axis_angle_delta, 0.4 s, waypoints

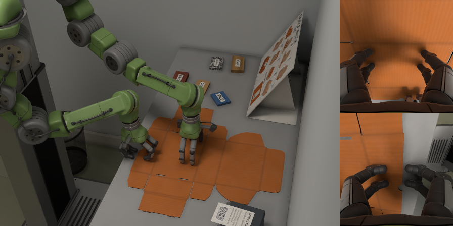R 372 -44 1, 14 0 -99, -99 -2 -14, 34, tips 18 -25 131, 18 25 131, -18 25 131, -18 -25 130. L 547 20 17, 0 0 -100, 0 -100 0, 106, tips 18 61 146, 18 -61 146, -18 -61 147, -18 61 146. Base. Camera 876 -1179 1253, -24 72 -65, 96 28 -4

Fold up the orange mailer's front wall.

right position: 1.0 0.0 -0.3; rotation: 0.17 -0.99 -0.02 1.1; gripper: 3.5; thumb: 0.0 0.1 0.0; index: 0.0 0.0 0.0; middle: 0.0 0.0 0.0; ring: 0.0 0.1 0.0
left position: -0.9 0.2 -2.2; rotation: 0.25 0.96 0.15 0.3; thumb: 0.0 -0.1 0.0; index: 0.0 0.0 0.0; middle: 0.0 2.3 0.2; ring: 0.0 -1.6 0.4
base: 0.0 0.0 0.0
